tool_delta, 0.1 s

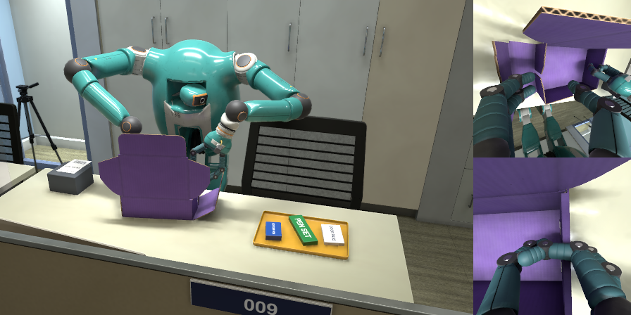R -346 708 1262, 3 94 -35, -100 5 6, 4, tips 0 -13 142, 12 -24 97, -12 41 145. L -105 606 1248, -48 87 -6, -88 -48 7, 51, tips 0 34 146, 12 -34 146, -12 -35 146. Base. Camera 762, 1 41 91, 100 -2 0

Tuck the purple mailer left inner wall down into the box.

R492501518501497500504t500500500i500508509m500501501 L504456477501502499499t500500500i500501500m500501500 B500500500
